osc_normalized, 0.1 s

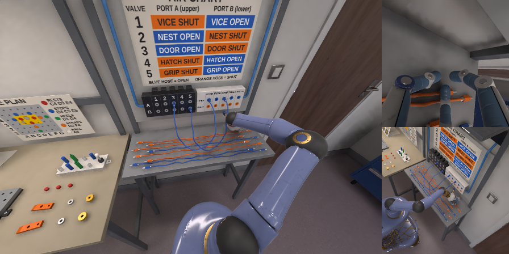R 641 -288 32, 53 -46 -71, -28 -89 36, 19, tips 0 -17 146, 15 8 145, -16 9 145. Base. Head -10 41. Camera 23 136 617, 74 -13 -66, -18 -98 0

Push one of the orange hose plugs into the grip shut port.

[-0.001, 0.002, -0.018, 0.000, 0.000, 0.000, 0.90, 0.000, 0.027, -0.008, -0.039, -0.017, -0.016, 0.039, -0.016, -0.016, 0.000, 0.000, 0.000, 0.000, 0.000]
